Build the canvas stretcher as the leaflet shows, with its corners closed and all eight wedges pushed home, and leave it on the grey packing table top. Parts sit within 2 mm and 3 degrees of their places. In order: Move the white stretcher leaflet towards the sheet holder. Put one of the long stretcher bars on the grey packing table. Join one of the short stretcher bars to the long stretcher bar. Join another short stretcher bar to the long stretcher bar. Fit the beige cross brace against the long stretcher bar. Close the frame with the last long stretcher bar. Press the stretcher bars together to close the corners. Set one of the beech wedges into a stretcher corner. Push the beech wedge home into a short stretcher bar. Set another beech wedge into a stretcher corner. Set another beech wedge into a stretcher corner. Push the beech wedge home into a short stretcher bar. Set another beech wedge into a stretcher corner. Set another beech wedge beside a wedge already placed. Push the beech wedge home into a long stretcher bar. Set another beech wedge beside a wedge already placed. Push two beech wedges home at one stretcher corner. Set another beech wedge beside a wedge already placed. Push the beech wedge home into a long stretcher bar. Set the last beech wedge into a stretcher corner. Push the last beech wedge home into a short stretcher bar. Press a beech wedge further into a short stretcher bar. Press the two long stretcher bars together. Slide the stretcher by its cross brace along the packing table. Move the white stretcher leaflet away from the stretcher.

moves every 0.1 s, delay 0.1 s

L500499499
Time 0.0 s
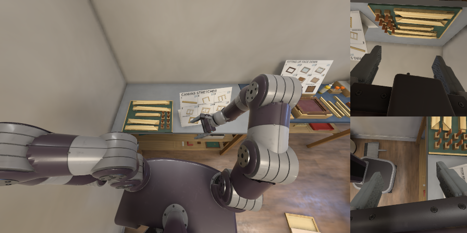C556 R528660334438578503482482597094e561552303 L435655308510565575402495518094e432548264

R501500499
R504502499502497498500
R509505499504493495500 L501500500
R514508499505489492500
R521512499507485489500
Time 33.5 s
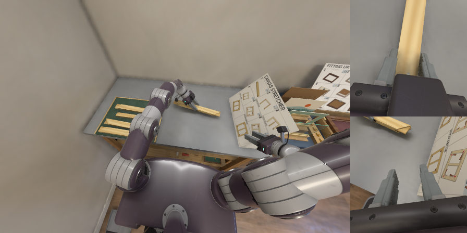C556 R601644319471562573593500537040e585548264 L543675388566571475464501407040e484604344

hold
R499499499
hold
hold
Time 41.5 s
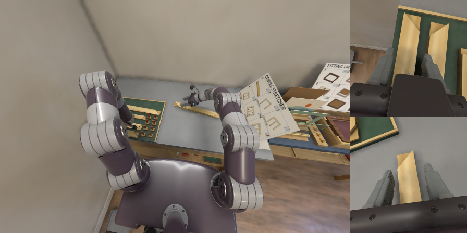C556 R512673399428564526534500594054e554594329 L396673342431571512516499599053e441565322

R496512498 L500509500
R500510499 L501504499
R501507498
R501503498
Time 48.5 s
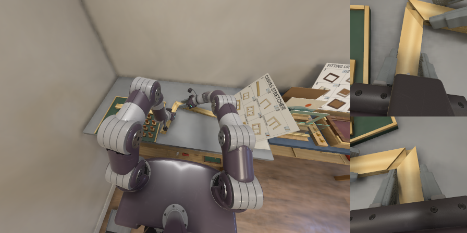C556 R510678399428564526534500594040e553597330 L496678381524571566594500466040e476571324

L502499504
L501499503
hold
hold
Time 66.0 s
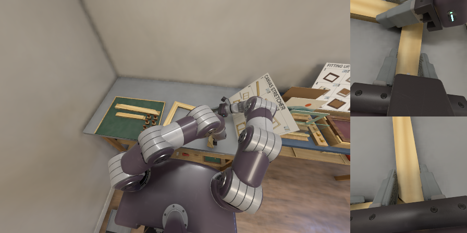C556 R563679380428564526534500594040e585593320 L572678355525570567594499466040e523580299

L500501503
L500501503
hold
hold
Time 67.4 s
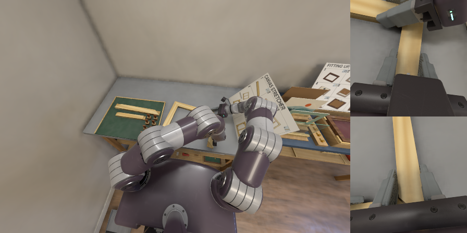C556 R563679380428564527535501594040e585592320 L572678354525569568594499466040e523580298

L498501501
L499501503
L500501505
L500501505
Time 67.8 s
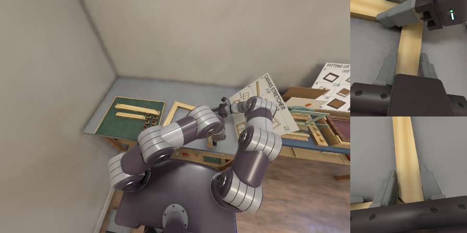C556 R563679380427564526534500594040e585593321 L572678355525570567594499466040e523580299

L500501504
L500501504
hold
hold
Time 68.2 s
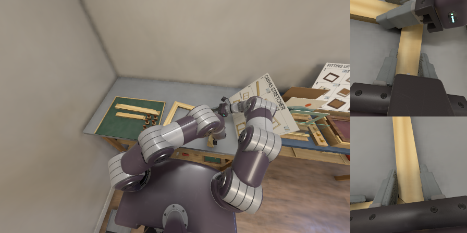C556 R563679380428564526534500594040e585593321 L573678356525570567594499466040e523581300

hold
L499501502501499500516
hold
L499499500500500500500
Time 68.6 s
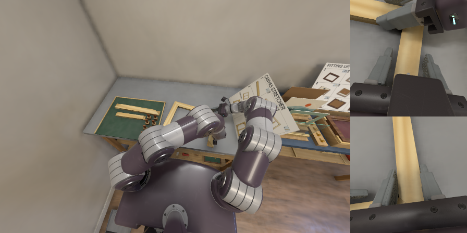C556 R563679380428564526534500594040e585592320 L572679356524570567594499467056e523581300

hold
L499496499
L499493499
R499499499500500500510 L499489499
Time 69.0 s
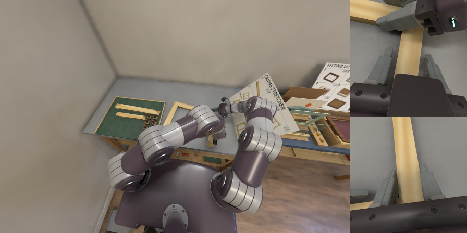C556 R563679380428564526534500594040e585592320 L572677356525570567594499466056e522580300

L499485499
R495499501 L499479499
R488499504 L498474499
R481498506 L494469500500501500500
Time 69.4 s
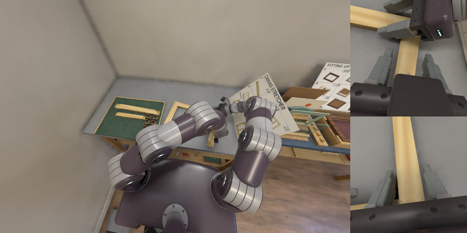C556 R561679381427564526534501594050e583593321 L572669356525570567594499466056e520573299

R476498508 L488461501500502500500
R473498509 L474466503500506500490
R474498509 L455482506501511500500
R479498508 L443495506500515500500
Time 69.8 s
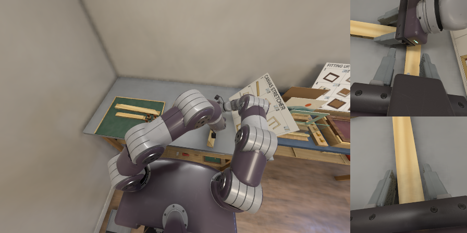C556 R550679385427564526534501594050e577592323 L562656358532569565590499457046e508560299

R484498506501500499500 L439501505499516500500
R489498503 L439502505499515500500
R495499500500500500500 L439501505500515500500
L439500504500516500500
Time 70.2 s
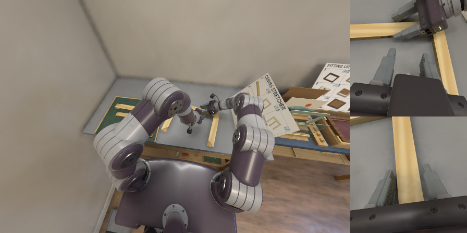C556 R546678386428564526534500594050e575592324 L536656361546569556577499437046e488556303

L440501504499516500500
L440501505499516501500
L440500505500515500500
L440499505500515500500
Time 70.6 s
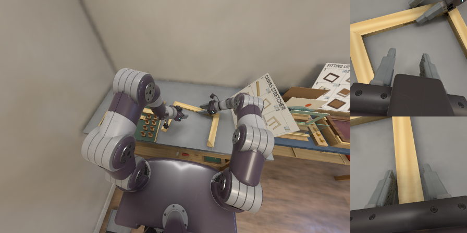C556 R546679386428564526534500594050e575592324 L510657363558569543560500420046e469553311

L440500505500516500500
L439500506500516500500
L439500506500515500500
L439500506500515500500
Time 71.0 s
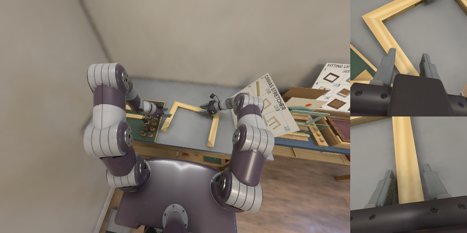C556 R546678386428564526534500594050e575592324 L484657366566569528539500408046e450555319

L439500506500516500500
L438500506500516500500
L438501506500516501500
L438501506500516501500
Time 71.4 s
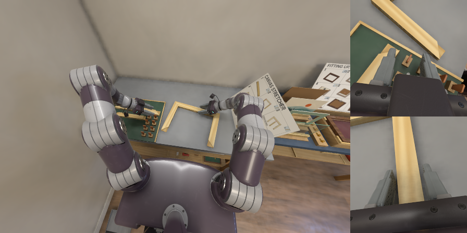C556 R546678386428564526534500594050e575592324 L457657368571569512516500401046e433562323

L438500506501515500500
L438500506501515500500
L438500506501516500500
L447508505500514500500
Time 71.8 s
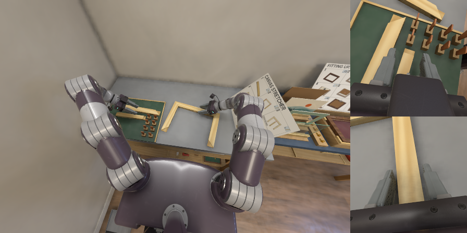C556 R546678386428564526534500594050e575592324 L430657371572569495493500400046e419576327

L464522503500509500500
L482529502501505500500
L495526501
L501518500
